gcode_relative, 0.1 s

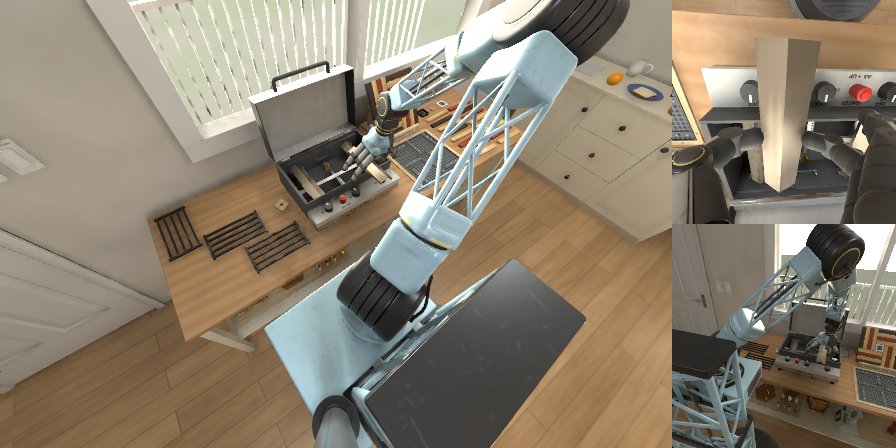R 513 -405 212, 14 8 -99, 7 99 9, 46, tips 0 -37 160, 30 103 172, 0 32 161, -30 104 171. Base. Camera -5 161 956, 42 -32 -85, -60 -80 0

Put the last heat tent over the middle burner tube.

G91 G1 X21.2 Y11.6 Z-0.4 A0.3 B-0.4 C-0.1 S30.8
M100 (index) 0.0 -1.1 0.6
M100 (middle) 0.0 -1.0 -0.5
